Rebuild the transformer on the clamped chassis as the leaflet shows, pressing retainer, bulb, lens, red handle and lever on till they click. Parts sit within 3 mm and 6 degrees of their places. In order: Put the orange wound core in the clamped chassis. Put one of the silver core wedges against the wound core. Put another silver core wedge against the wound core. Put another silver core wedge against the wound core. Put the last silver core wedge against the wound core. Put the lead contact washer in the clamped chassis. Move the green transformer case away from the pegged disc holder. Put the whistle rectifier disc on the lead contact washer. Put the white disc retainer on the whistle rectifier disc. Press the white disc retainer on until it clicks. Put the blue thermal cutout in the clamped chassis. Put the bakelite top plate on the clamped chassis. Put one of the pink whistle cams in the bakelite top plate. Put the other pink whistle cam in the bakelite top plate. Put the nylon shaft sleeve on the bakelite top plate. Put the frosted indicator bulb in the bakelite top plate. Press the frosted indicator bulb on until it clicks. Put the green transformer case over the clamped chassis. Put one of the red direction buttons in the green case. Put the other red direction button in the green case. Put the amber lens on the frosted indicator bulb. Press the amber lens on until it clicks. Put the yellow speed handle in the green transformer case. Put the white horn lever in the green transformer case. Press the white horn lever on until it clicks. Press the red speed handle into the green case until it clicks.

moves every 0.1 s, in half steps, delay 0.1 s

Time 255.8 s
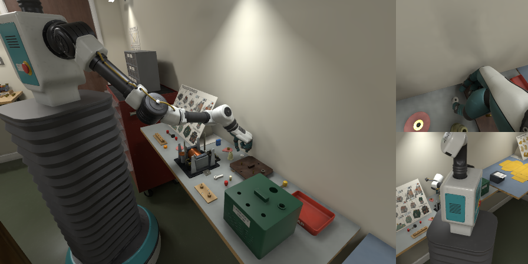C526 R552621444502600509597500476014t516526625i516567626m506543574r490540566l478539560e454554413

hold
hold
R497504500
R498512497
R497524495
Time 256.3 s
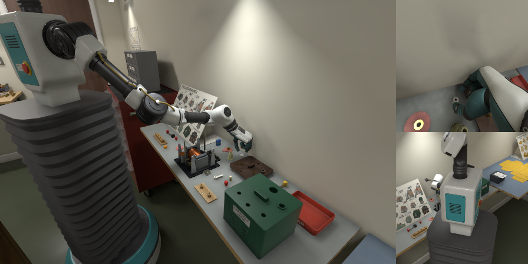C526 R552621444502600509597500476014t516526625i516567626m506543574r490540566l478539560e454554413

R498528497t500505500i500495500
R496526498
R496516501t499505500i500495500
Rt499505500i500494500
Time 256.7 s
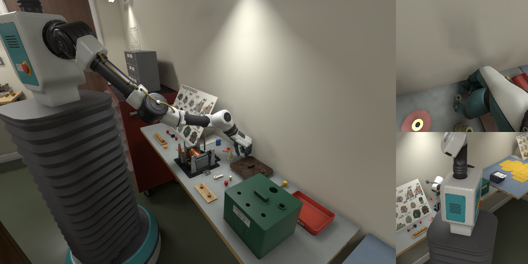C526 R551628443502600509597500476008t516530625i516563626m506543574r490540566l478539560e453555418

Ri500495500
Rt500505500i501493500
Rt501506498i501492497m500500499
Rt502517494i503482493m500500497r500500498l501501498
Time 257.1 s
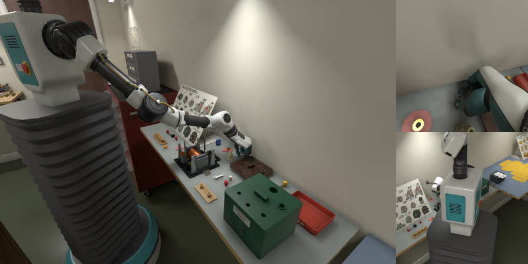C526 R552627443503600509597500476004t515533625i515560627m506543574r490540566l478539560e453555418

Rt503526488i505474487r500500497
Rt503528488i505473487m500500497r500500497l501500497
Rt504528488i505473487m500500497r500500497l500500497
R496492501m500500497r500500497
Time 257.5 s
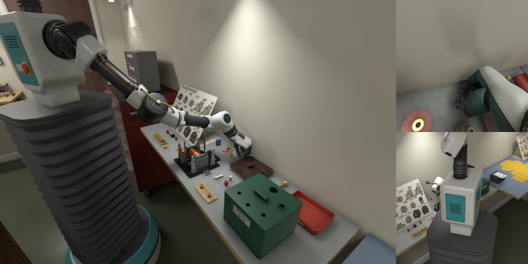C526 R552628443502600509597500476001t513535624i516558625m506544571r490540563l479539557e453555418

R496486501t508527488m500500497r500500497l500500498
R497478500t509524490i504476489m500500497r500500497l501501498
R497476500t508516495i501484494m500500497l501501498
Rt507512497i502488496m500500497r500501497l500501498
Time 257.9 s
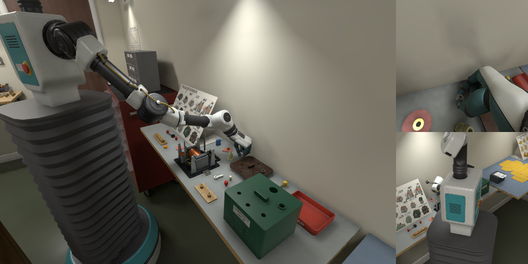C526 R551626443502600509597500476001t513535624i516558625m506544567r490540559l479540554e453554416

Rt505513496m500500497l500500498
Rt502514496l500501498
Rm500501498r499501499l500501499
hold
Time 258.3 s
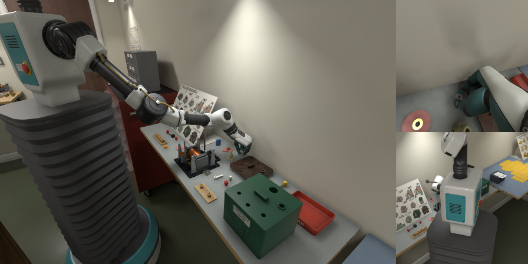C526 R551625443502600509597500476003t516534624i516559626m506544564r490541557l479541551e453554415

R491490501
R479482505500498500500r500502500
R459470512500496500500
R437456522500494500500
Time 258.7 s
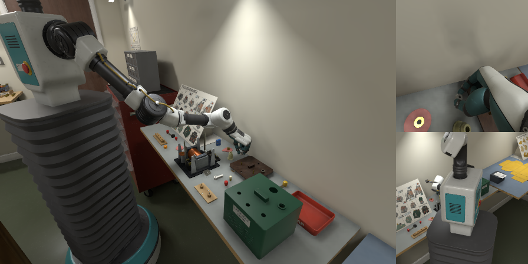C526 R549623444502600509597500477003t516534624i516559626m506545563r490542556l478542551e452555409

R419446528500492500500i502486495
R407440532500492500500t503518494i503483494
R401438533501490502500t503521492i503480492
R401438536500488503500t503523491i503478491
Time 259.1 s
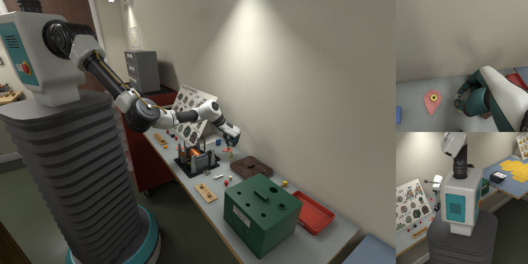C526 R533612449503600509598499482003t516534624i517559626m506545563r490543556l478542551e448552392

R401444541500482503500t504525489i503475488
R402452548500470503500t504528488i505473487
R399460552500456503500
R397468559500444500500r500500499
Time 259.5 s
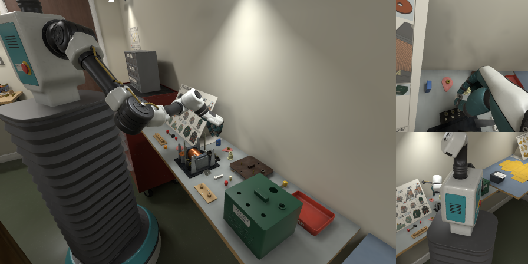C526 R516603456501600509600500494002t515535624i517559626m506545563r490543556l478542551e447549385

R398474560500438500500t505527488
R398474563501436502500
R398474563501436502500
R399476565501436502500
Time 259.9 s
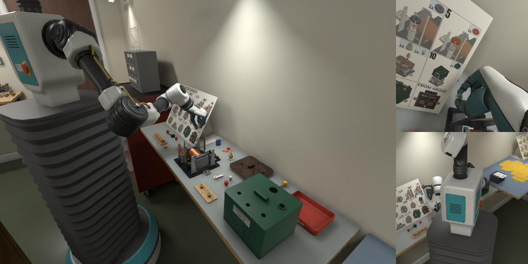C526 R495597468498600508594500534001t514535624i517559626m506545563r490543556l478542551e443548380

R397476566500436500500
R397476566500436500500
R399476565500438500500
R405476563501440502500
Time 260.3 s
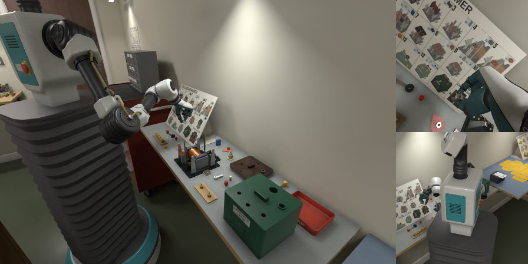C526 R472592481494600506567500575001t514535624i517559626m506545563r490543556l478542551e430562387

R415478556501446502500t507527488
R436484541500460500500
R460490526500474500500
R480494514t505525489i504474488
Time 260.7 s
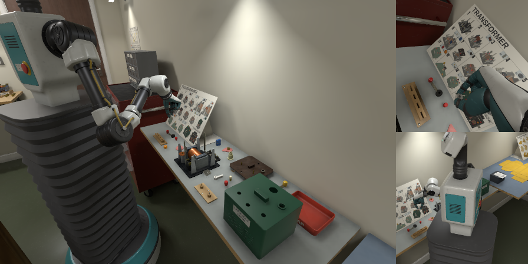C526 R457589490493600504541499591002t516535624i517559626m506545563r490543556l478542551e422570398

Rt503517494i502482493
Rt502512496i502487495
Rt500512496i502487496
hold
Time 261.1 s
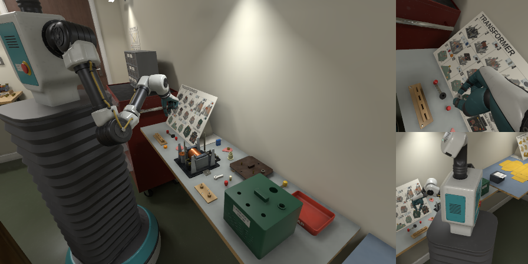C526 R455589491492600503536499593002t518535624i516559626m506545563r490543556l478542551e420571400

hold
hold
R498500504
hold
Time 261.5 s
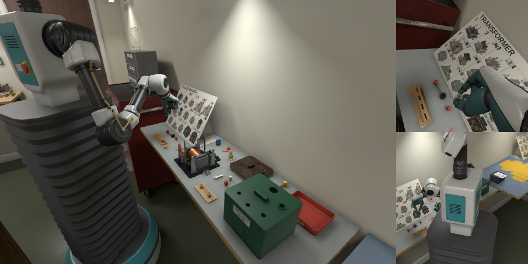C526 R455589491492600504536499593002t518535624i516559626m506545563r490543556l478542551e420571400

hold
R500498503
Rt499512496i502486495
hold
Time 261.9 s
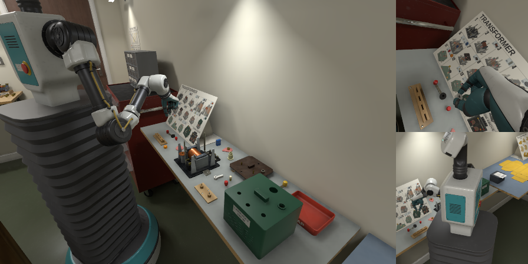C526 R455589492492600504536499593002t518535624i516559626m506545563r490543556l478542551e420571401

B499498501
B496495502
B492491504
B488487505
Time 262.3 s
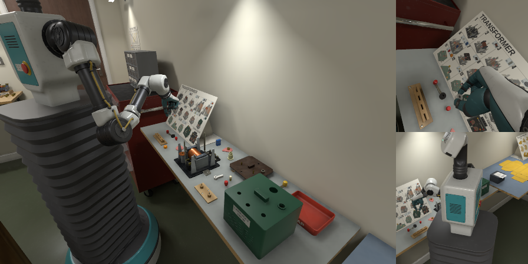C526 R456589491492600503535500593003t516534624i516559626m506545563r490543556l478542551e421571400

B484483507
B481479508
B478476510
B476473511
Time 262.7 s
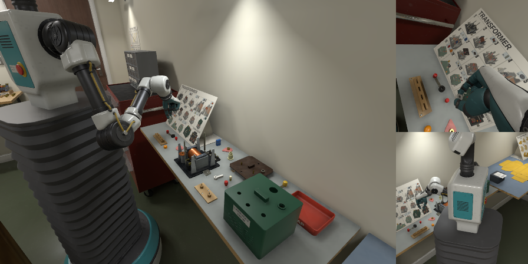C526 R458589483492600503534500594003t516534624i516559626m506545563r490543556l478542551e425571392

B473470513
B471468513
B469466514
B469466514
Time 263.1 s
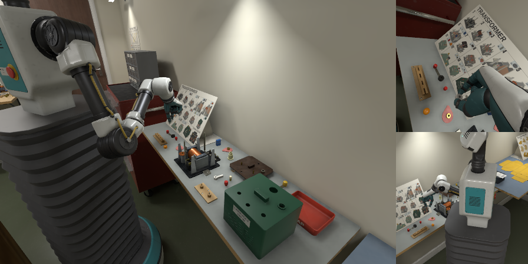C526 R462589471492600503530500595003t516534624i516559626m506545563r490543556l478542551e432571379

B468465514
B467464515
B468464515
B470466514
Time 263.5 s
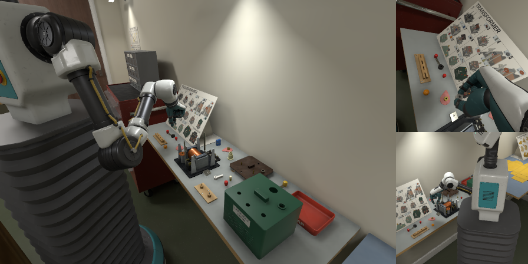C526 R468589455492600503525499597003t516534624i516559626m506545563r490543556l478542551e443571360

B471468513
B472469513
B474471512
B476474511
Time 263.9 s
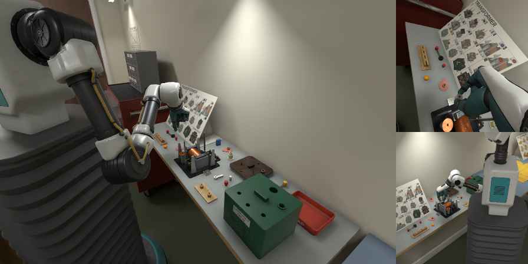C526 R473589442492600502522499598003t516534624i516559626m506545563r490543556l478542551e451571347

B479477510
B482480508
B486484506
B489488505
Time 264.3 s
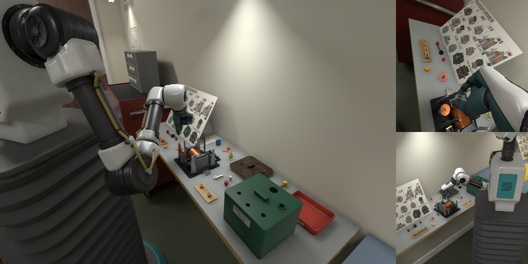C526 R477589434492600502519499598003t516534624i516559626m506545563r490543556l478542551e457571339

B493493503
hold
hold
Rt500512497i503486495
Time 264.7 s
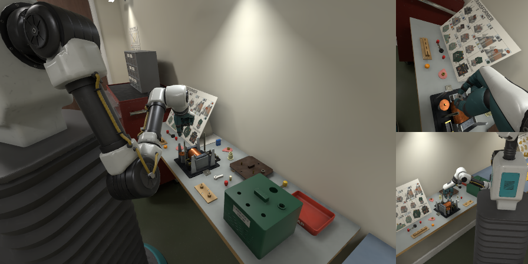C526 R478589432492600502519499598003t516534624i516559626m506545563r490543556l478542551e458571337

hold
hold
hold
Rt503514495i501487495
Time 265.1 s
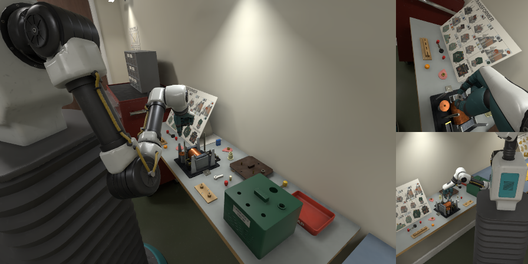C526 R478589433492600502519499598003t514534625i517558626m506545563r490543556l478542551e459571337

hold
hold
hold
hold
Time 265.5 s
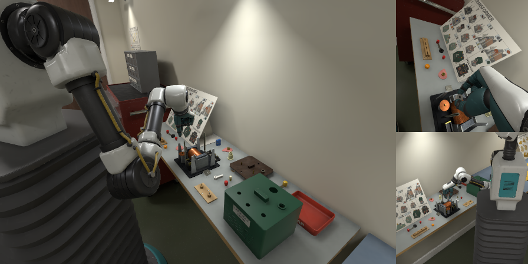C526 R478589433492600502519500598003t514534624i516558626m506545563r490543556l478542551e459571337

R498512501
R501530502
R501552502
R501566502
